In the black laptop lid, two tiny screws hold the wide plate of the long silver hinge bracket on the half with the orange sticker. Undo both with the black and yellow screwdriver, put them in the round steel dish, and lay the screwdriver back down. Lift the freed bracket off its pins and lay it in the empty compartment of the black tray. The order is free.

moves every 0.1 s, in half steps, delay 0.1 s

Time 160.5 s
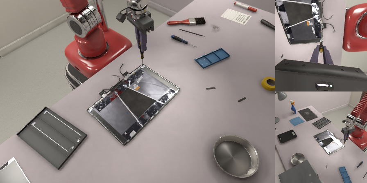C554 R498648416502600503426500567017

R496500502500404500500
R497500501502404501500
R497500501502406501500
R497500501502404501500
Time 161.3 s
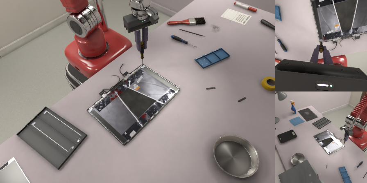C554 R497648416497600503420500440017

R498500499500468500500
hold
hold
R499498502
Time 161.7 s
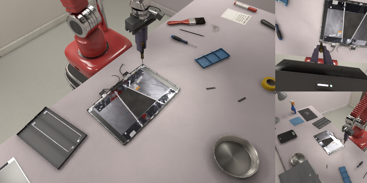C554 R497648416497600503429500429017

R499494502
R499490502
R503490502
R508494502500500500500
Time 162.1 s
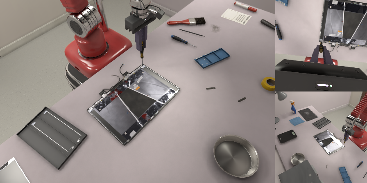C554 R497647416497600503429500430017

hold
R502500501
R500502500
R498504499
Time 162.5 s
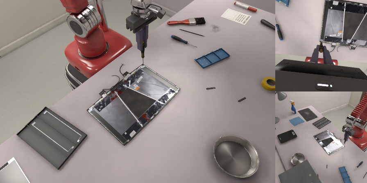C554 R498648417497600503429500429017

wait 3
R500498500
hold
R498498499
hold
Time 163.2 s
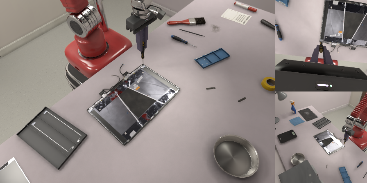C554 R498648416497600503429500429017

hold
R497496498
hold
hold
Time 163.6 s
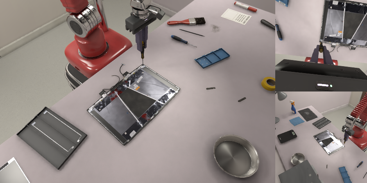C554 R497648416497600503429500430017

R498498499
R498496499
hold
hold
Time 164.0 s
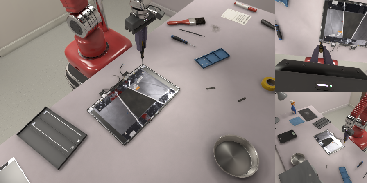C554 R497648416497600503429500430017

R500496500
hold
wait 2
R499496502
R501494503
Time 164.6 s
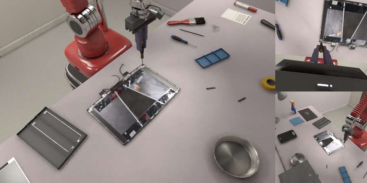C554 R497647416497600503429500429017

R508496507
R516498512
R513498510
R504500505
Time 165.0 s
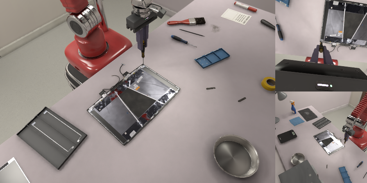C554 R499647418497600502429499429017

R500504500
R499504497
hold
hold
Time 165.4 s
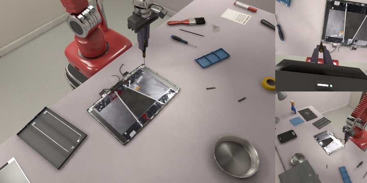C554 R499648418497600503429500430017

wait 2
R498498499
hold
R499498497
hold
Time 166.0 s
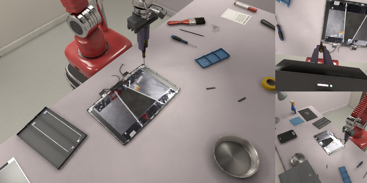C554 R499648417497600503429500429017

hold
R499496497
hold
R499496497
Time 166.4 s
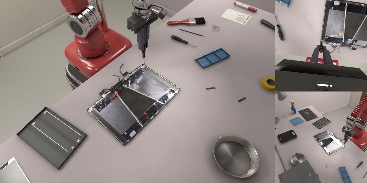C554 R499648417497600503429500429017

hold
R499496497
hold
R500496500
hold
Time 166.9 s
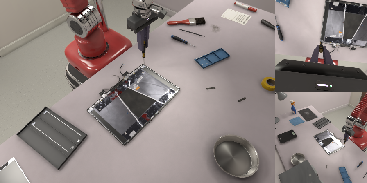C554 R499647417497600503429500429017

R500496500
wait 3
R501498503
R501496505
R500496507
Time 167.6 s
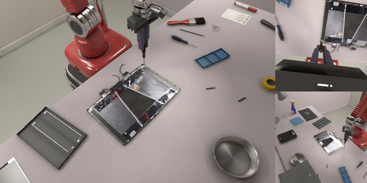C554 R499647417497600503429500430017

R501498505
R501500503
R500502500
R500502500
